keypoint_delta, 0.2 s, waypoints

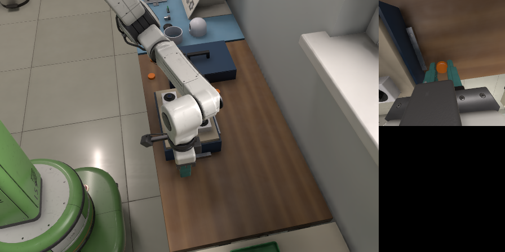R -31 795 481, 0 100 0, 20 0 -98, 25. Base. Camera 832, -2 78 62, 100 2 0

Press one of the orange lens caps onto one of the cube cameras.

R489430548506499477496500526 B500500500
